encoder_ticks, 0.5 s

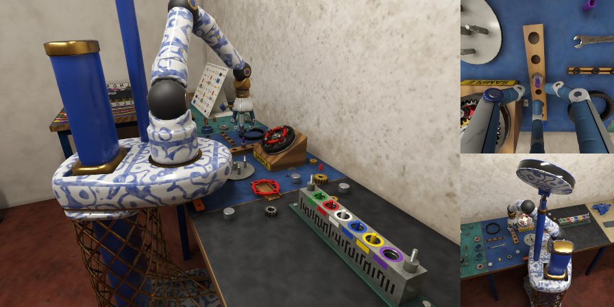R joints -87 41 -36 108 34 43 -48, 289 383 106, 0 -1 -100, 18 98 -1, 26, tips 0 -21 146, 18 10 146, -18 11 146. Torso joints 578. Base. Camera 219 -753 509, 1 91 -41, 100 -2 -4
1058,2511,1638,3275,2435,2538,1504,26,0,-21,146,18,10,146,-18,11,146,578,0,0,2048

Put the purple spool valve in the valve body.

1089,2554,1680,3274,2464,2490,1483,18,0,-18,146,15,9,146,-16,9,146,578,0,0,2048
